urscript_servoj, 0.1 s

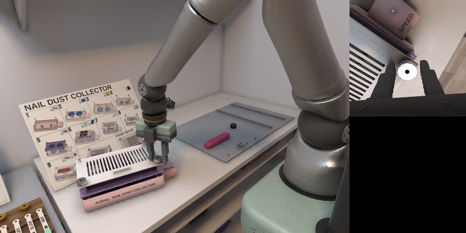R joints -75 28 -47 120 31 43 73, 387 249 108, 0 0 -100, -91 -42 0, 35. Torso joints 497. Base. Camera -107 587 492, 71 -59 -39, -66 -75 -5
servoj([-1.3082, 0.4971, -0.8234, 2.0993, 0.5329, 0.7588, 1.2800])
rq_move(174)
set_torso([0.497])
set_base([0.000, 0.000, 0.0000])

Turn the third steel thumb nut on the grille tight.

servoj([-1.2119, 0.4533, -0.6983, 2.0985, 0.4330, 0.7305, 0.8936])
